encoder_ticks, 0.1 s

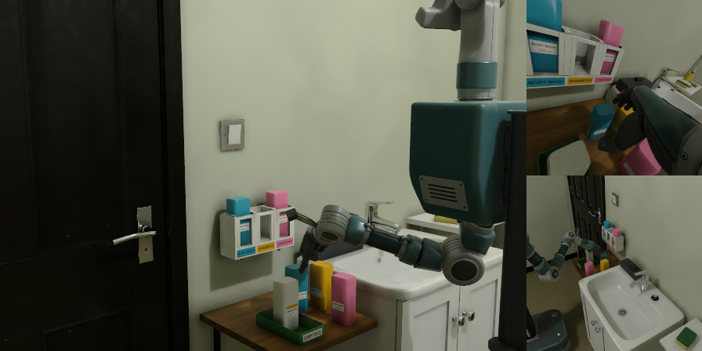R joints 20 3 -48 98 -36 -88 89, 552 32 918, 43 8 -90, 72 -63 29, 79, tips 15 0 125, 21 93 126, 4 93 126, -13 93 121, -28 95 107. Torso joints 787. Base. Camera -641 959 1384, 82 -55 -15, -55 -83 -1
2275,2082,1497,3168,1633,1049,3060,79,15,0,125,21,93,126,4,93,126,-13,93,121,-28,95,107,787,0,0,2048

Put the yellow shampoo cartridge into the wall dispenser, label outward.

2287,2048,1519,3116,1579,992,3106,78,15,0,125,21,94,126,4,93,126,-13,93,121,-28,95,107,787,0,0,2048
